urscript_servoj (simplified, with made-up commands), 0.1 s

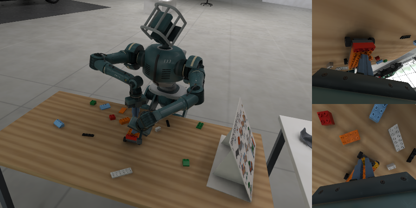R joints 97 14 -97 98 96 -83 -154, 411 9 83, 0 2 -100, -84 54 1, 8. L joints 89 20 -100 52 -44 86 38, 534 72 73, -37 -53 -76, 30 -84 45, 0. Torso joints 231. Base. Camera 1407 548 828, -80 -33 -50, -42 90 7
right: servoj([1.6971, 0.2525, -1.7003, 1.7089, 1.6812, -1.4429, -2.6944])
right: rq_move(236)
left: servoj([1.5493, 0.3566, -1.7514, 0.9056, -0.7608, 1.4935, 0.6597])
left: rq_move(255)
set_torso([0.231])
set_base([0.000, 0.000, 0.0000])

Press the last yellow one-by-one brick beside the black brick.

right: servoj([1.6810, 0.2481, -1.7100, 1.7046, 1.6650, -1.4316, -2.6945])
right: rq_move(254)
left: servoj([1.5470, 0.3555, -1.7529, 0.9050, -0.7624, 1.4912, 0.6596])
left: rq_move(254)
